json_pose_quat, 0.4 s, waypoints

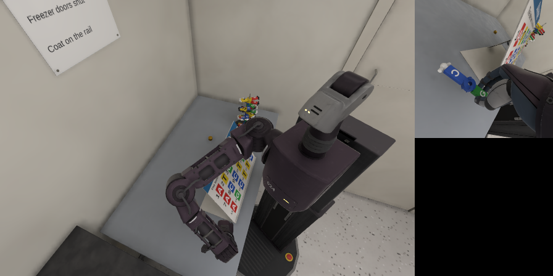R 286 -80 839, 0 0 -100, -62 -79 0, 14, tips 13 26 104, 20 53 105, 5 53 105, -8 33 50, -18 33 45. Base. Camera 442 99 1752, -35 -55 -76, -81 59 -5
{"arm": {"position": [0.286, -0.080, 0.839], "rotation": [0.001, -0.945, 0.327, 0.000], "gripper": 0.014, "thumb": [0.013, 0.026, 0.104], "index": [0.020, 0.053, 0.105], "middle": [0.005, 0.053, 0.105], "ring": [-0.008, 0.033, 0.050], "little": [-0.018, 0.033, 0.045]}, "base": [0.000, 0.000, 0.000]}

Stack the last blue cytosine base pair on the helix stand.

{"arm": {"position": [0.317, -0.074, 0.897], "rotation": [-0.001, -0.883, 0.470, 0.000], "gripper": 0.000, "thumb": [0.015, 0.044, 0.097], "index": [0.019, 0.043, 0.102], "middle": [0.005, 0.044, 0.102], "ring": [-0.008, 0.034, 0.047], "little": [-0.018, 0.034, 0.044]}}
